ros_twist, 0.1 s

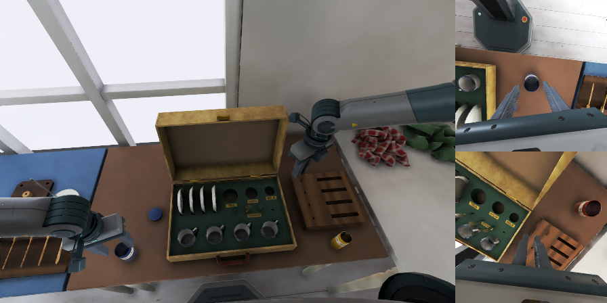R 498 -286 166, 0 0 -100, 43 -90 0, 16. L 325 308 103, 0 0 -100, -25 97 0, 64. Base. Head -5 53. Camera 129 -6 802, 60 -6 -80, -9 -100 0

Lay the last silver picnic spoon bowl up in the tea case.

right_twist: {linear: {x: 0.067, y: -0.128, z: -0.039}, angular: {x: 0.01, y: -0.01, z: -1.10}}
right_gripper: {position: 0.016}
left_twist: {linear: {x: 0.000, y: 0.000, z: 0.000}, angular: {x: 0.00, y: 0.00, z: 0.00}}
left_gripper: {position: 0.064}
cmd_vel: {linear: {x: 0.000, y: 0.000}, angular: {z: 0.00}}
head: {pan: 0.00, tilt: 0.00}
